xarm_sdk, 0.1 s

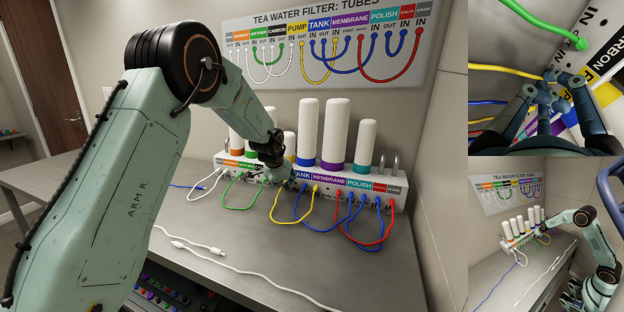R 642 -15 46, 59 1 -81, 81 2 59, 15, tips 0 29 102, 8 -2 143, -8 -2 142. Base. Camera -52 -248 430, 80 49 -35, 50 -86 -6
arm.set_servo_cartesian([641.6, -14.6, 46.2, 144.0, 0.4, 91.0])
arm.set_gripper_position(88)
arm.move_thumb(0.0, 28.6, 102.0)
arm.move_index(8.4, -2.0, 142.6)
arm.move_middle(-8.4, -2.2, 142.3)
base.move(0.0, 0.0, 0.0)

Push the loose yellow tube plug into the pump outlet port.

arm.set_servo_cartesian([641.7, -14.7, 47.2, 143.9, 0.4, 91.0])
arm.set_gripper_position(91)
arm.move_thumb(0.0, 28.8, 102.8)
arm.move_index(-1.5, -1.0, 135.9)
arm.move_middle(2.6, -0.2, 135.3)
base.move(0.2, 0.0, 0.0)
